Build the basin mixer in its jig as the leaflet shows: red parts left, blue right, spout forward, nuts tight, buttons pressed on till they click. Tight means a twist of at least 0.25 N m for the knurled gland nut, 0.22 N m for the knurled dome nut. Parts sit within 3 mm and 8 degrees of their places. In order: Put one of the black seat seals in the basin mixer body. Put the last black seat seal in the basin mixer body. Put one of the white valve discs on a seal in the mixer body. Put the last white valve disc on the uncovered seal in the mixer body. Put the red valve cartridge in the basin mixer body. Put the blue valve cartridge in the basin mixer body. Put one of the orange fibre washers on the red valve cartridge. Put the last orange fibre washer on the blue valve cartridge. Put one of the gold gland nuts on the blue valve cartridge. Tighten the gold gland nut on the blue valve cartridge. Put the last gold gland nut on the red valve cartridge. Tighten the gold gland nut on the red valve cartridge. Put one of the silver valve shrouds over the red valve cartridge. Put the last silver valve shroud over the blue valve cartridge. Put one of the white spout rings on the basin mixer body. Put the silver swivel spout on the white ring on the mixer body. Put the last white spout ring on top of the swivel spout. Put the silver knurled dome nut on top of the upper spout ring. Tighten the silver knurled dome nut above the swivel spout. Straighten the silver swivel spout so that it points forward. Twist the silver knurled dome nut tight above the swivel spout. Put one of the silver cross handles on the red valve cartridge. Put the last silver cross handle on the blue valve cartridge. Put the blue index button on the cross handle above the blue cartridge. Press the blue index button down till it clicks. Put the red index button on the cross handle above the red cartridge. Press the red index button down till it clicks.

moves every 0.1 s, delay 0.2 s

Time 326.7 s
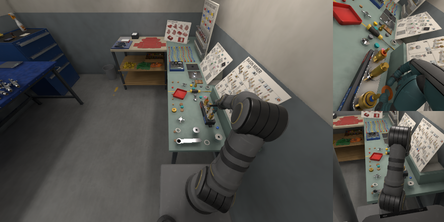C550 R583647375500600500529500596010t515523591i515554592m506538554e555554290 E500550

hold
hold
hold
R501503500501500502500
R501505499502500505500
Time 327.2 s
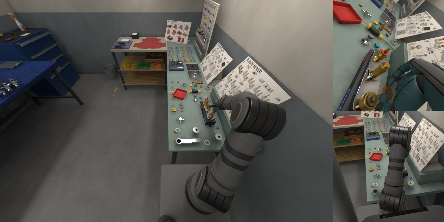C550 R583647376500600501529499596010t515523591i515554592m506538554e556555290 E500550

R501507499503500507500
R501506499504500508500
R501507499503500507500
R501509499503500505500
